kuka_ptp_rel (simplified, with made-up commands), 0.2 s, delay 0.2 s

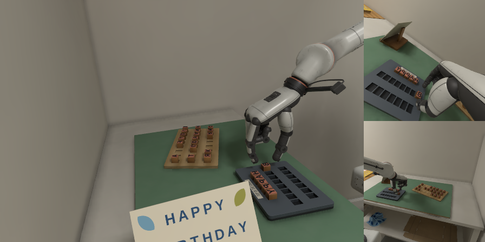R joints 23 -17 137 22 27 -43, 498 -116 70, 7 2 -100, 99 -15 7, 25, tips 21 35 176, 22 98 178, 9 63 97, -14 58 86, -31 57 78. Torso joints 410. Base. Camera 890 456 431, -25 -91 -34, -95 30 -9

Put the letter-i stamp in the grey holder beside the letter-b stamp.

PTP_REL {A1 4.04, A2 4.57, A3 -5.22, A4 0.52, A5 1.75, A6 -2.65}
SET_middle({middle_x 0.4, middle_y -0.8, middle_z 1.7})
SET_ring({ring_x 0.0, ring_y -0.8, ring_z 2.7})
SET_little({little_x 0.3, little_y 0.2, little_z -0.3})
